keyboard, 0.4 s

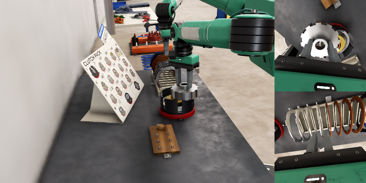R 119 403 1436, 1 100 -1, -4 1 100, 16. L 154 433 1069, 1 100 -1, -73 1 69, 40. Camera 1450, -3 39 92, 100 7 0

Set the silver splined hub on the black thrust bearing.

R> w1 L> a19 f5 w68 q1 x14
